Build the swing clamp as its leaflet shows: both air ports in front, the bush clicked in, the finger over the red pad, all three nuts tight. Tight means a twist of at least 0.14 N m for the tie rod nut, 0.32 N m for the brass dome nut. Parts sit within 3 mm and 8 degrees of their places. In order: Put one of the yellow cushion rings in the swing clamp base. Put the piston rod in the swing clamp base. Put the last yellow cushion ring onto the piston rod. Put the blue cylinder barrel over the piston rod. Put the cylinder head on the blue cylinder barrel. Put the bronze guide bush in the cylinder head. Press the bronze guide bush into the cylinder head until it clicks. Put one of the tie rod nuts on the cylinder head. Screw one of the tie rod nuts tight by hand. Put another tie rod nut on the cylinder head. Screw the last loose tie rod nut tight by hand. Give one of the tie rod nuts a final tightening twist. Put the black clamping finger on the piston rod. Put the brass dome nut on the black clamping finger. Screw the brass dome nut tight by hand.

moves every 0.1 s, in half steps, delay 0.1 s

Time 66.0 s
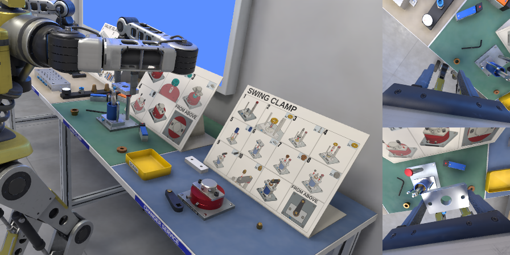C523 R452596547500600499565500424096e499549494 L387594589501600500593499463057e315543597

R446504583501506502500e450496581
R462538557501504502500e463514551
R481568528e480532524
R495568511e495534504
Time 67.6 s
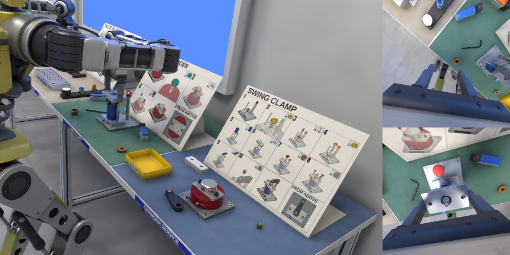C523 R440612565500600500561500421096e488556511 L387594589501600500593499463057e315543597

R502524499
R500524500
R500520500
R500512500
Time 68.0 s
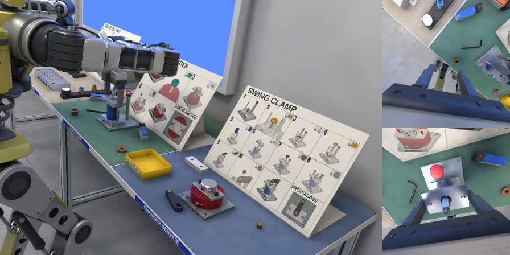C523 R440617565500600500561500421096e488558511 L387594589501600500593499463057e315543597

hold
hold
R500502500500500500512
hold
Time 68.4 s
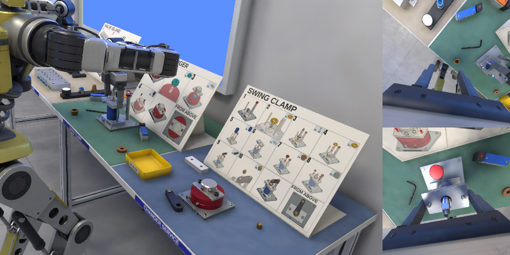C523 R440618565500600500561500421101e488559511 L387594589501600500593499463057e315543597

hold
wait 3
R500476500
R502450499 L502502499500500500497
R503424498 L512518489
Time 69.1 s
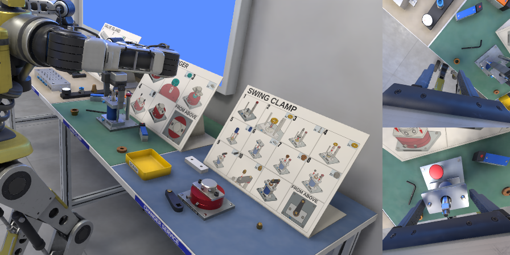C523 R440616565500600500561500421108e488558511 L387594589501600500593499463057e315543597

R507412493 L522540476500500500494
R523422471500494500500e523456474 L533560464
R544442448500488500500 L541572458501500502497
R558466433500486500500 L541578458e560530511
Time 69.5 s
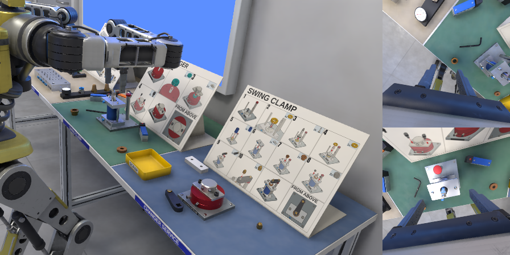C523 R442600562500600500562500422108e491550508 L391601585501600500593499463050e320546598

R565486426499484498500 L536580464e550528508
R567496422499484498500 L521568478e530530503
R566496420498484501500 L510552490e513528501
R566496420498484501500 L503528498e504514499
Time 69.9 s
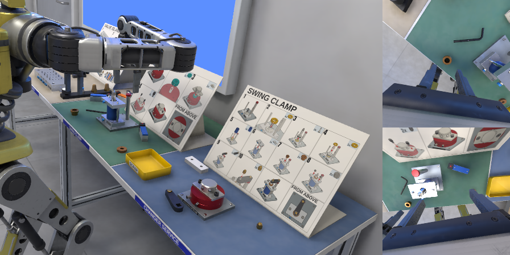C523 R456595547500600501571500429108e501548491 L399618578500600500593501463047e331553600

R567496422499484498500 L500512500
R565496423499484498500
R563496427497484500500
R554496439498488501500
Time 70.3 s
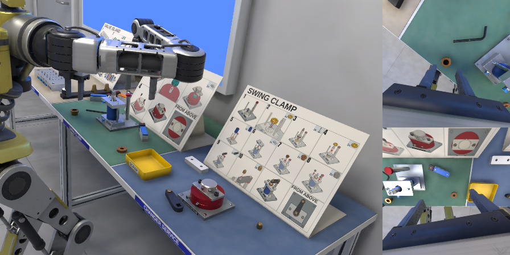C523 R470594530500600501579500438108e505548467 L399622577500600500593500463047e332555600

R542496452500490500500
R522498472
R507500490
hold
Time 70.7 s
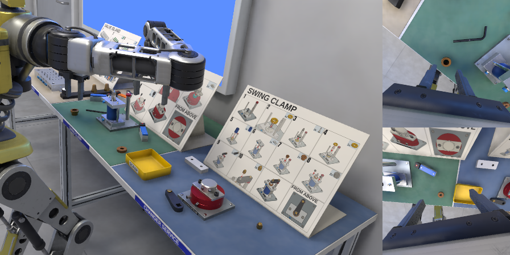C523 R479593519500600501583500445108e504548452 L399621577500600500593500463047e332555600

hold
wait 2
R501500502
hold
R501500502
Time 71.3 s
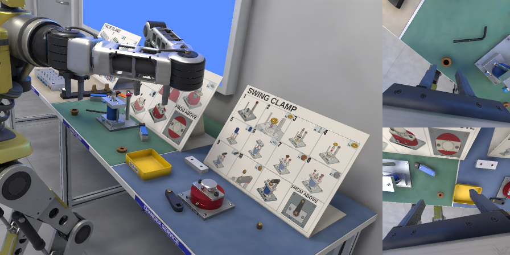C523 R479593519500600500583500444108e504548452 L399621577500600500593500463047e332555600

hold
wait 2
L500522500
L500544500
L500556500
